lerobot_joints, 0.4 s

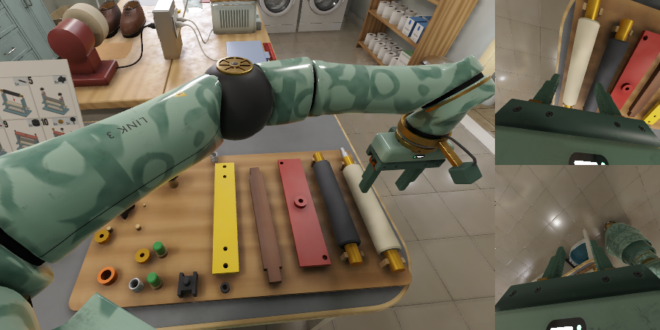R joints 136 63 -111 80 -123 129 56, 506 -458 290, -1 -1 -100, -100 -5 1, 48. L joints 99 -12 -92 51 -124 106 58, 543 -94 111, 0 0 -100, -49 87 0, 66. Torso joints 263. Base. Head 25 49. Camera 169 32 495, 60 28 -75, 42 -91 0
{"right_j1.pos": 135.8, "right_j2.pos": 62.6, "right_j3.pos": -111.4, "right_j4.pos": 80.0, "right_j5.pos": -123.4, "right_j6.pos": 129.5, "right_j7.pos": 56.3, "right_grip.pos": 43, "left_j1.pos": 99.0, "left_j2.pos": -11.8, "left_j3.pos": -91.8, "left_j4.pos": 51.3, "left_j5.pos": -124.4, "left_j6.pos": 106.4, "left_j7.pos": 58.4, "left_grip.pos": 60, "t1.pos": 263.3, "forward.pos": 0.0, "left.pos": 0.0, "turn_left.pos": 0.0, "pan.pos": 24.6, "tilt.pos": 48.5}

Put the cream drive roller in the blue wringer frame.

{"right_j1.pos": 135.8, "right_j2.pos": 62.6, "right_j3.pos": -111.4, "right_j4.pos": 80.0, "right_j5.pos": -123.5, "right_j6.pos": 129.5, "right_j7.pos": 56.3, "right_grip.pos": 43, "left_j1.pos": 92.0, "left_j2.pos": -13.7, "left_j3.pos": -94.2, "left_j4.pos": 46.3, "left_j5.pos": -125.9, "left_j6.pos": 100.1, "left_j7.pos": 58.4, "left_grip.pos": 60, "t1.pos": 263.2, "forward.pos": 0.1, "left.pos": -0.2, "turn_left.pos": 0.0, "pan.pos": 24.6, "tilt.pos": 48.5}
